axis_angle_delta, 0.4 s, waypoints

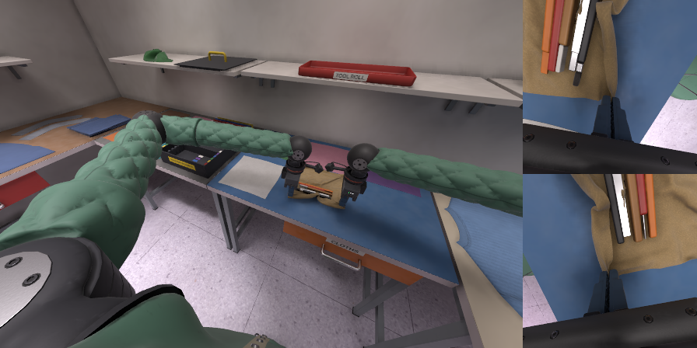R 661 -71 798, 0 0 -100, 100 0 0, 2. L 635 125 792, -3 0 -100, -100 -9 3, 2. Base. Camera 140 35 1317, 69 31 -66, 41 -91 0

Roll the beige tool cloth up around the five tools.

right position: -0.4 -0.4 2.4; rotation: 0.07 0.02 -1.00 1.4; gripper: 0.0
left position: 1.1 1.6 2.6; rotation: -0.06 -0.23 -0.97 6.6; gripper: 0.0
base: 0.0 0.0 0.0
